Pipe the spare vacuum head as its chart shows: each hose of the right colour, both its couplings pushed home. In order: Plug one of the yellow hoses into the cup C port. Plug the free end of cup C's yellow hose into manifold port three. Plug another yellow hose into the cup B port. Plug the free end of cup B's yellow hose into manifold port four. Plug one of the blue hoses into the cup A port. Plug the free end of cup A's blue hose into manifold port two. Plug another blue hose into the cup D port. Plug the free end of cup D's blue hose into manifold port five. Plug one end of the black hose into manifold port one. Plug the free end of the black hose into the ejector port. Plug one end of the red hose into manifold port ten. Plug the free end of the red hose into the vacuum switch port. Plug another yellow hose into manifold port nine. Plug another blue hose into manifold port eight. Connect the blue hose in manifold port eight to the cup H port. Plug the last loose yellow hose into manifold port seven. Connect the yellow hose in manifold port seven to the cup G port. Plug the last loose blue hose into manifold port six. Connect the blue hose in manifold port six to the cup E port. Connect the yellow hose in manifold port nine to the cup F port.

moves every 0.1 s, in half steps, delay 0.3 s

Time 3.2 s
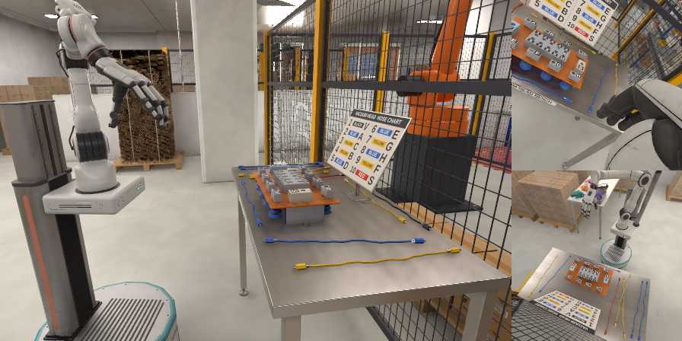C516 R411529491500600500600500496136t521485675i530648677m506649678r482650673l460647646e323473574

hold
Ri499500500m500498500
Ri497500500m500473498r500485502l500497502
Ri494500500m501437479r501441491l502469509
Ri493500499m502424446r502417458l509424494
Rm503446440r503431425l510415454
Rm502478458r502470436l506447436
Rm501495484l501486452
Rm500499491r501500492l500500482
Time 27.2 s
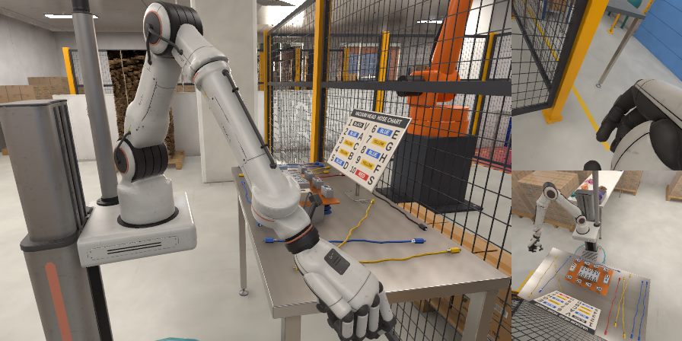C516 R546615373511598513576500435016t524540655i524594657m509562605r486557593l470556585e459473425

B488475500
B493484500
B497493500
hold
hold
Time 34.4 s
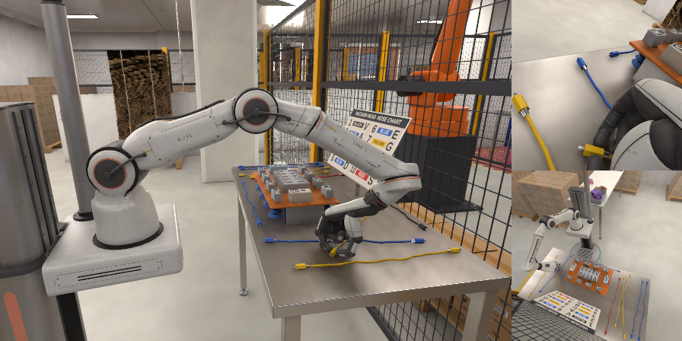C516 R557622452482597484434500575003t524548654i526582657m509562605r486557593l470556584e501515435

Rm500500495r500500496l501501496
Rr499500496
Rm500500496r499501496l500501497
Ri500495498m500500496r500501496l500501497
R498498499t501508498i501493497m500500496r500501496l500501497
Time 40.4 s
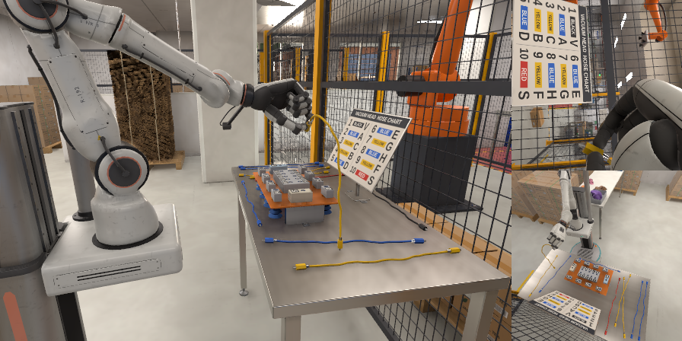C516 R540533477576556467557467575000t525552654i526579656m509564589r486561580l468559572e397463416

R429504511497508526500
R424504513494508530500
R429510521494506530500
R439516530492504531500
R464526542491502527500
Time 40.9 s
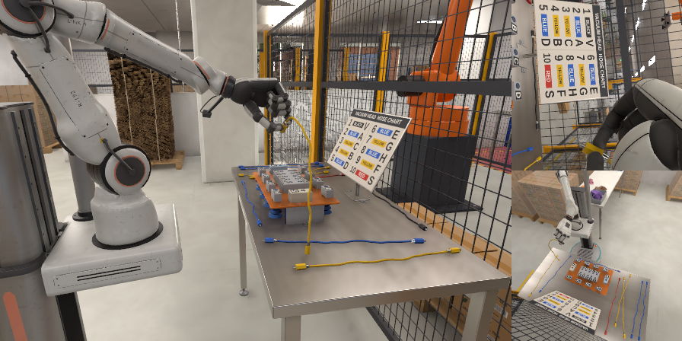C516 R519534480560569459569481570000t525552654i526579656m509564589r486561580l468559572e396466404

R491534558491500520500
R503526544493498513500
R504510517t501520490i504480488r500500499
R501498498
hold
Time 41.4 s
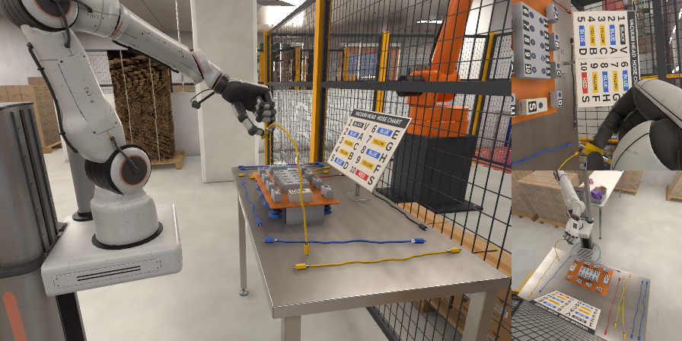C516 R510542491546575453571501570000t525552654i526579656m509564589r486561580l468559572e406462411

Rt501516492i503483490m500501498r499501499l501501499
Rt500511494i501487492m500501497r499502498l500501498
Rt500508496i501490494m500501498r500501498
R503500495m500500501r500500499l501500500
Rr500499501
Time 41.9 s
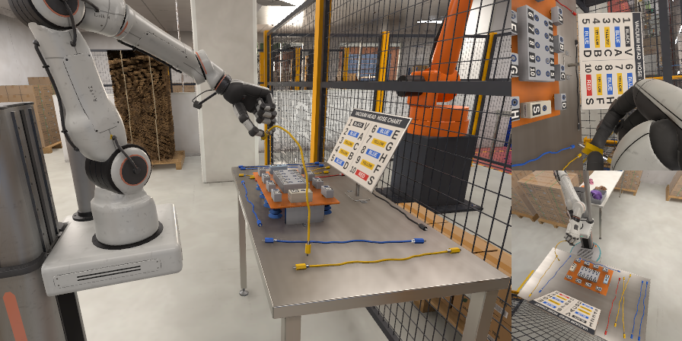C516 R510542491546576453571501571000t525552654i527580657m509565587r485562578l468560571e406462411

hold
hold
hold
hold
R525522538496496499500
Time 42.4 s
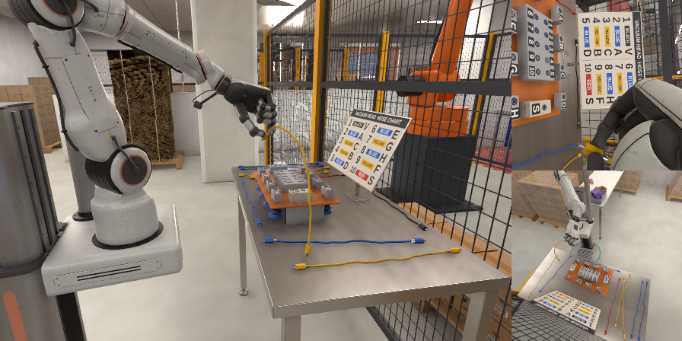C516 R510542491546576453571501571000t525551654i527580657m509565588r486561579l469560571e405462411

R551546575492492498500
R569558592490490497500t501511495i502488493l500499501
R574556587491486494500t501514494i502486492
R576552580495484488500t501516493i502483490
R579552578497484487500t502518491i503481488l501500500
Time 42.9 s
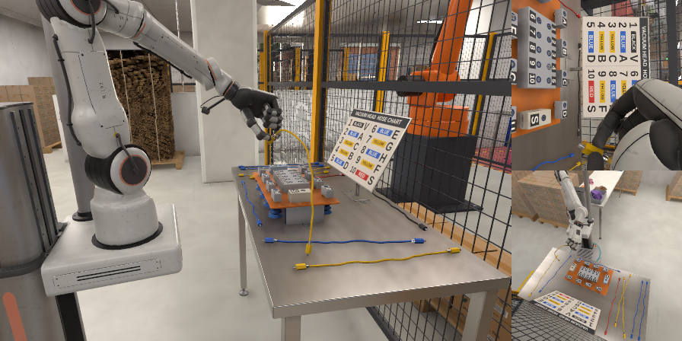C516 R519549504548573451568504573000t525552654i527580657m509565588r486561579l468560572e416459428

R581550577499484487500t502520490i504479487
R582548575499482487500t503521489i505478486
R572542564499482487500
R563536553501484488500
R546524539503486490500
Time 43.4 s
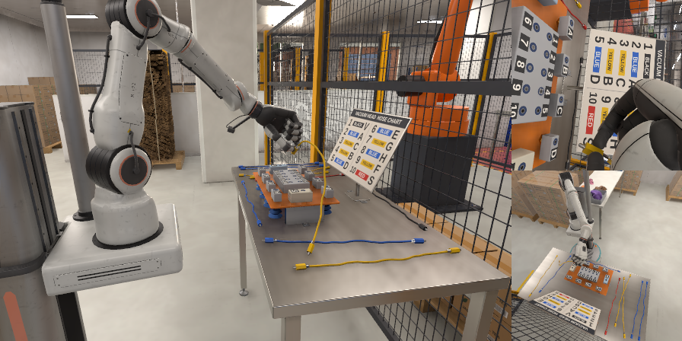C516 R539562523558567453560504580000t525552654i526579657m509565588r486561579l468559572e432462449

R532516527502490492500
R517506513
hold
Rt502519490i504480487
R499498498502498499500t502515493i504484490m500500499r500501499l500501499
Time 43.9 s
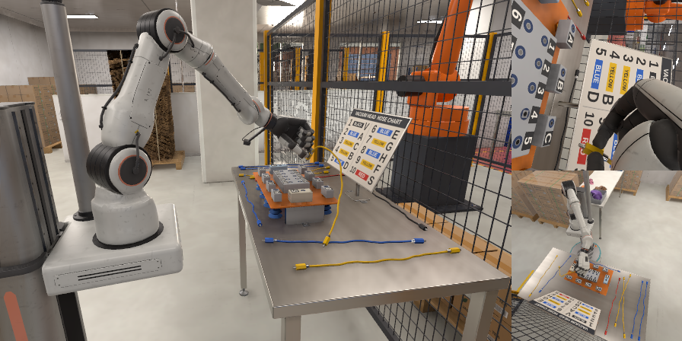C516 R553570536567562458552501585000t525552654i526579657m509565588r486561579l468559572e444469463

Rt501511495i502488492m500500498r500501498
Rt499508496i498490493m500500499r500501499
Rt501509496i496491494l501500500
Rm500500501r500500501
R497496497
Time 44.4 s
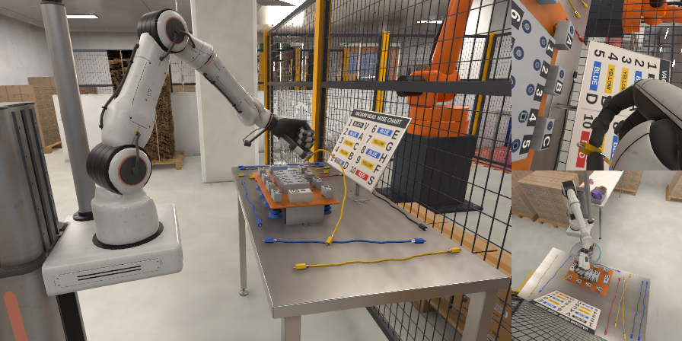C516 R554570536568562460551500586000t524551654i527579656m509565587r486562578l468560571e444469463

hold
hold
hold
R499498496
hold
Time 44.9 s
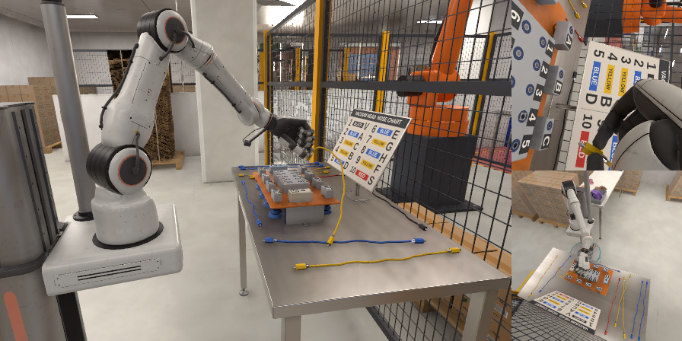C516 R553569536568562460551500586000t524551655i526579656m509565588r486562579l468560571e443469463

hold
hold
R499498498498500499500
R503504503492500492500
R510512509484498481500
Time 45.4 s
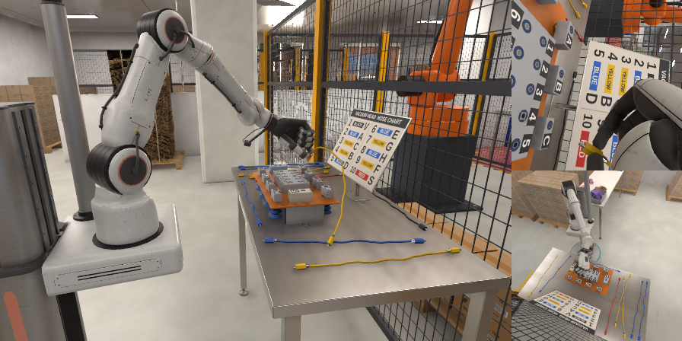C516 R553569536568562460551500586000t524551655i526579656m509565588r486562579l468560571e443468463

R518524517475498471500t502511495i502490495m500499501r499499500l501499501
R524532521470496463500t502514493i502488493
R525544523472496466500t503516492i503486492m500500501
R524546521478496472500t503518491i503484491
R518542511488498484500t503520489i504482489
